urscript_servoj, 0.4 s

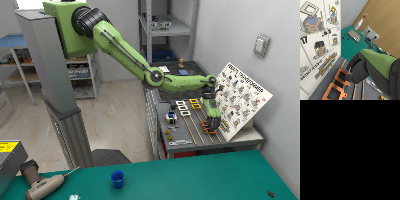R joints 25 42 51 -93 98, 394 -623 898, -5 1 -100, -55 -84 2, 14, tips 15 33 124, 24 62 125, 6 61 125, -10 40 66. Torso joints 821. Base. Camera -315 -951 1519, 56 63 -54, 74 -67 -1
servoj([0.4291, 0.7255, 0.8908, -1.6171, 1.7181])
rq_move(218)
set_thumb([0.015, 0.033, 0.124])
set_index([0.024, 0.062, 0.125])
set_middle([0.006, 0.061, 0.125])
set_ring([-0.010, 0.040, 0.066])
set_torso([0.821])
set_base([0.000, 0.000, 0.0000])

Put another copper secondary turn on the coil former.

servoj([0.4571, 0.7350, 0.8118, -1.5682, 1.7383])
rq_move(216)
set_thumb([0.015, 0.032, 0.125])
set_middle([0.006, 0.062, 0.125])
set_base([0.000, 0.000, -0.0002])
